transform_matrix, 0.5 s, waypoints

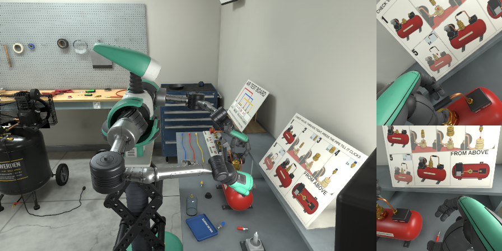R 422 -353 264, 0 64 -77, 98 -13 -12, 48, tips 15 16 125, 24 79 125, 7 78 125, -10 40 66, -21 39 60. L 485 -133 272, 0 0 -100, -100 -1 0, 25, tips 15 -27 124, 23 -67 126, 6 -67 126, -10 -40 65, -22 -39 58. Base. Camera 184 -1119 818, 6 93 -37, 100 -6 0
right matrix: 0.178 0.984 -0.005 0.422 0.757 -0.134 0.639 -0.353 0.628 -0.117 -0.769 0.264; gripper: 0.048; thumb: 0.015 0.016 0.125; index: 0.024 0.079 0.125; middle: 0.007 0.078 0.125; ring: -0.010 0.040 0.066; little: -0.021 0.039 0.060
left matrix: 0.010 -1.000 0.001 0.485 -1.000 -0.010 0.004 -0.133 -0.004 -0.001 -1.000 0.272; gripper: 0.025; thumb: 0.015 -0.027 0.124; index: 0.023 -0.067 0.126; middle: 0.006 -0.067 0.126; ring: -0.010 -0.040 0.065; little: -0.022 -0.039 0.058
base: 0.000 0.000 0.000

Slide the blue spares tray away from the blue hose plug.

right matrix: -0.004 0.991 -0.136 0.376 0.919 0.057 0.390 -0.351 0.394 -0.123 -0.911 0.209; thumb: 0.015 0.015 0.125; little: -0.022 0.039 0.059
left matrix: 0.010 -1.000 0.001 0.485 -1.000 -0.010 0.004 -0.133 -0.004 -0.001 -1.000 0.293; gripper: 0.047; thumb: 0.015 -0.016 0.124; index: 0.023 -0.078 0.126; middle: 0.006 -0.078 0.126; ring: -0.010 -0.040 0.066; little: -0.021 -0.039 0.060
